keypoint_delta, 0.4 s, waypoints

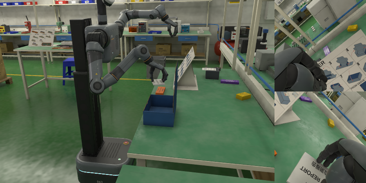R 123 468 1468, 1 100 0, 100 -1 9, 54, tips 16 13 123, 27 82 125, 6 85 125, -15 78 121. L 277 248 1926, 1 100 0, -98 1 19, 0, tips 16 -42 123, 24 -53 125, 6 -53 125, -13 -51 121. Base. Camera 1413, -1 35 94, 100 2 0

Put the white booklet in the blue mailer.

R504526355515500513485500486t501514498i499493499m500494499r500500500 L500500500496500501504500499t500497499i500503499m500501499r499499500 B500500500
